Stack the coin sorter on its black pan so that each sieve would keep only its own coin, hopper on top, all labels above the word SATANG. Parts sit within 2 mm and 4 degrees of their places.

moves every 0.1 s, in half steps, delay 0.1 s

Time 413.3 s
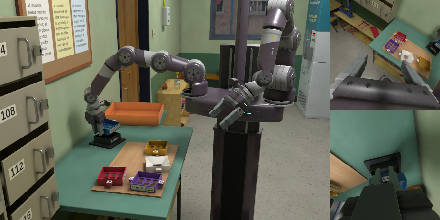C517 R410661646505597525412493547024e455554625 L546602536426566487476492597094e608502566

R500516497
R502516499
R503514498
R504506495
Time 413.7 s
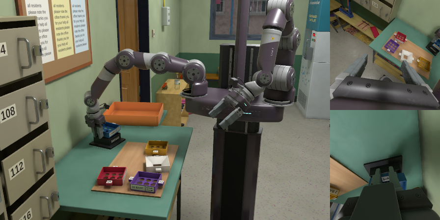C517 R410665645505597525411493546024e454557625 L546602536426566487476491597094e608502566

R505502494499500498500
R504500495495500496500
R503500498490500497500
R503500500488500497500
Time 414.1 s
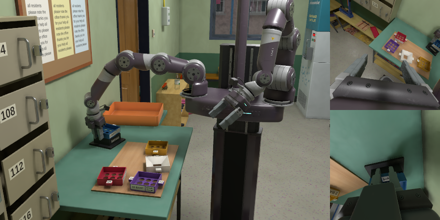C517 R410667644506597523411495546024e454559625 L546602536426566487476491597094e608502566

R501500502489500498500
R501500502494500499500
R501500502497500500500
R501500502
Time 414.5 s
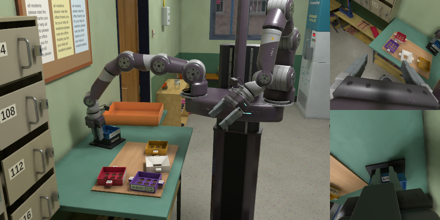C517 R410667645508598516411500546024e454560628 L546602536426566487476492597094e608502566

hold
hold
R503500500500500500523
hold
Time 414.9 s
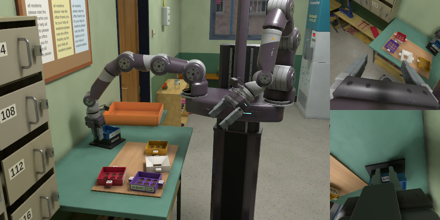C517 R410667645508598516411500546024e454560628 L546602536426566487476491597094e608502566

hold
hold
hold
R502496499
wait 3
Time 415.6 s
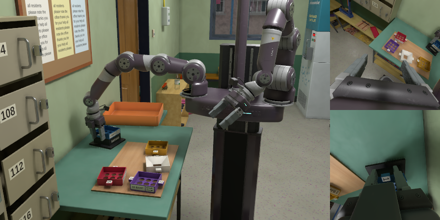C517 R410668645508598516411500546047e454560628 L546602536426566487476491597094e608502566

R499484496
R499470491500502500500
R505460489500506500500
R513458488498512501500
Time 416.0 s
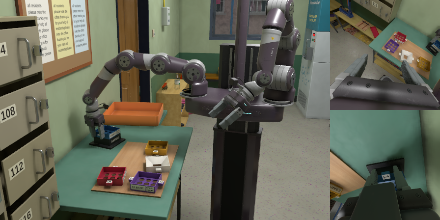C517 R410664644508598516412500547047e454558627 L546602536426566487476492597094e608502566

R531464485494528505500
R547472483490546507500
R559480482489556508500
R560486481490560510500
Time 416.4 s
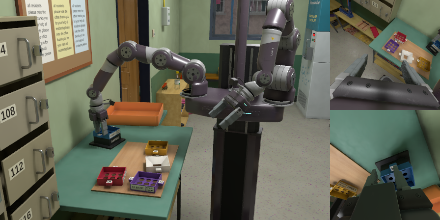C517 R416657640507599509426499567047e457548628 L546602536426566487476491597094e608502566

R559490482491564511500
R555492487491564511500
R553494491494564512500
R550496493495562514500
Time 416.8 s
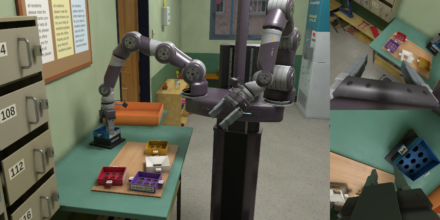C517 R428655637500600501464499593047e462537630 L546602536426566487476492597094e608502566

R548498497497562512500
R548500502498562514500
R546500506499558513500
R545500507501554512500
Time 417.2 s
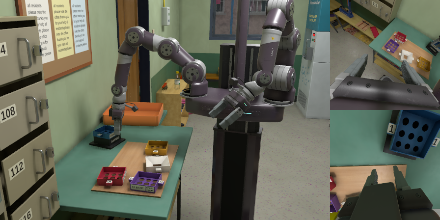C517 R438655637491600501509500600047e466532631 L546602536426566487476492597094e608502566

R547500510504554512500
R551502515507558512500e498492504 Le501500502
R560504521508562511500e501498504
R563504521507562512500e502504503
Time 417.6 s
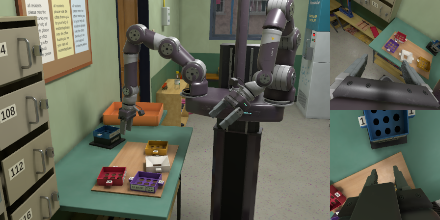C517 R448656640483598510549499587047e467529632 L546602536426566487476492597094e608502566

R566504523508562511500e500510500
R569504524511562509500e494514499
R576508523513564508500e490522497
R581510523512564506500e488528494
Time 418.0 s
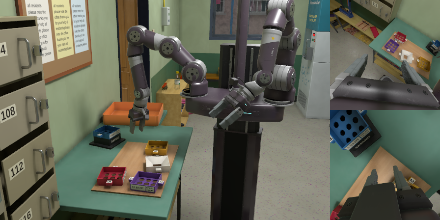C517 R462657645483596524583500556047e467531632 L546602536426566487476492597094e608502566

R585510522514562505500e486534495
R590510521515562504500e482540493
R585514518514556502500
R577516511512550499500
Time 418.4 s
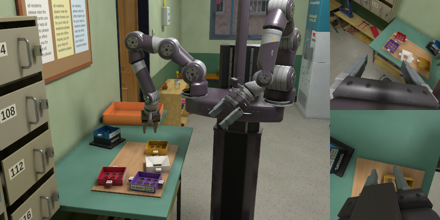C517 R480659650494592539599501514047e465537632 L546602536426566487476492597094e608502567

R556516506509536499500
R537514503506522498500
R520510500502510499500
R509504499500504500500
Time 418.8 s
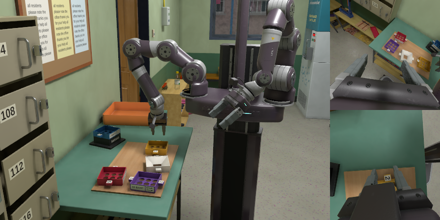C517 R490662651504590544600500491047e462545631 L546602536426566487476492597094e608502566

hold
hold
R500500500
R499508498
R499518496
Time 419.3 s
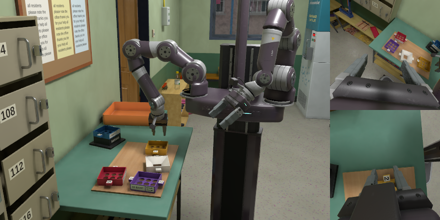C517 R491663651505590544599500490047e462546631 L546602536426566487476492597094e608502566

R500530493
R499536491
R501534492501500502500
R501528494
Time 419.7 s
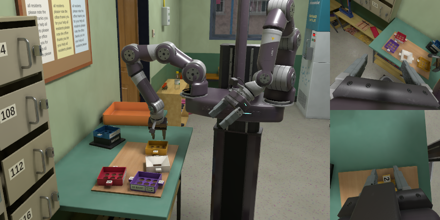C517 R490669650505590544599500490047e460553630 L546602536426566487476492597094e608502566

R502520496
R500512497
hold
hold
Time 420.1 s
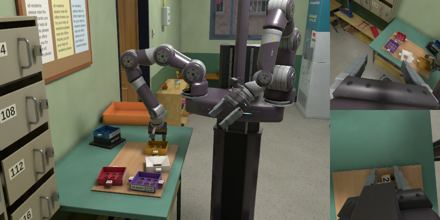C517 R490674649504590544599500490047e459558628 L546602536426566487476492597094e608502566

R500498500500500500460
R502498499500500500460
R502498499500498500465
hold
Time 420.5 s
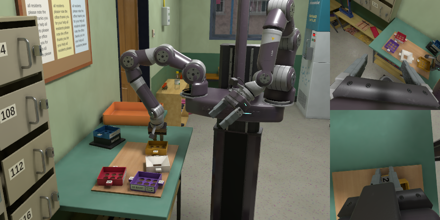C517 R490674649504590544599500490024e459558628 L546602536426566487476492597094e608502566

R503498500500500500500
R503490500
R502480499
R502464499
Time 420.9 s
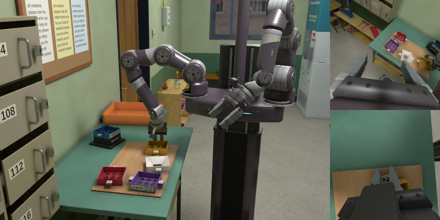C517 R490673649504589544600500490024e459558628 L546602536426566487476492597094e608502566

R503452500
R503454500
R504464499
R503480500
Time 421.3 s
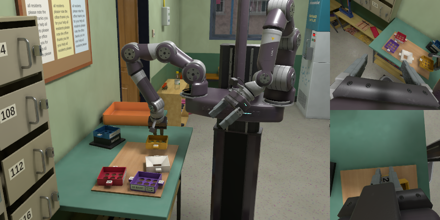C517 R490665649504590544600500491024e461549628 L546602536426566487476492597094e608502566

hold
hold
R502498499
R499496498
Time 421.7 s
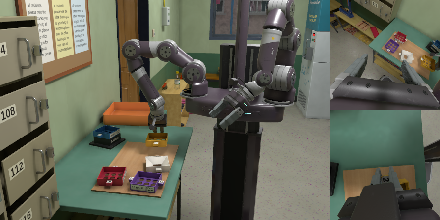C517 R490663649504589545600500490024e461546628 L546602536426566487476492597094e608502566

R492492499500494500500
R477488502500484500500
R454484504497470500500
R430484506497456500500
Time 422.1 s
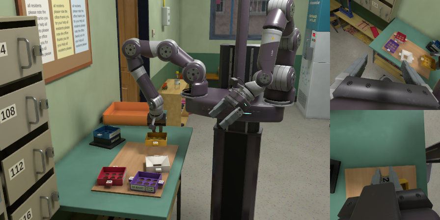C517 R488661650502589545600500496024e462544627 L546602536426566487476492597094e608502566

R413484506497444500500
R406484504500438500500
R406484500500438500500
R408486496500438500500
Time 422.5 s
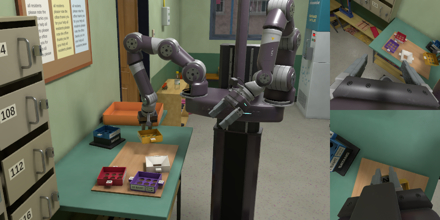C517 R470658651487590541594499533024e464538629 L546602536426566487476492597094e608502566

R411486493499438498500
R411486490499436498500
R417488488499436498500
R423488487499436498500
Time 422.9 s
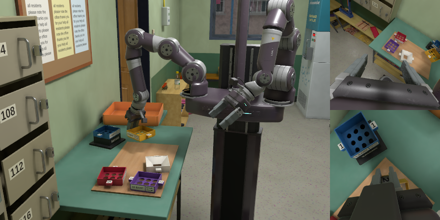C517 R451656650472591531570497571024e465533631 L546602536426566487476491597094e608502566

R429488485499436498500
R434488484499438498500
R438490486499438498500
R439490485502436499500
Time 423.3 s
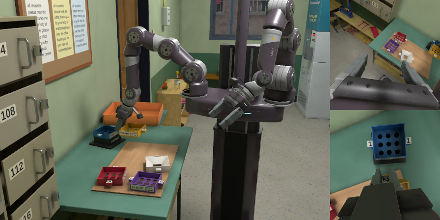C517 R435654647462591515530497595024e467532635 L546602536426566487476492597094e608502566

R447492484502438499500
R451492487502440499500
R456492490502440499500
R460492492503442500500
